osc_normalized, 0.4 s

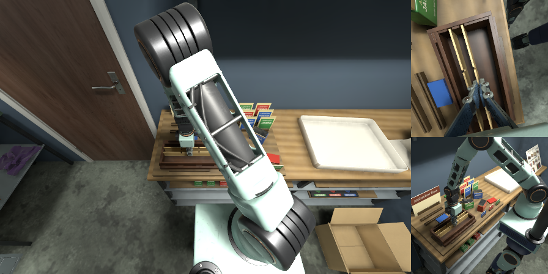R 398 214 865, 0 0 -100, -100 0 0, 3. Base. Head 0 55. Camera -8 135 1581, 57 0 -82, 0 -100 0

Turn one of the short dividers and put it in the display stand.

[0.001, -0.001, 0.002, -0.004, -0.001, -0.001, 0.75, 0.000, 0.000, 0.000, 0.000, 0.000]
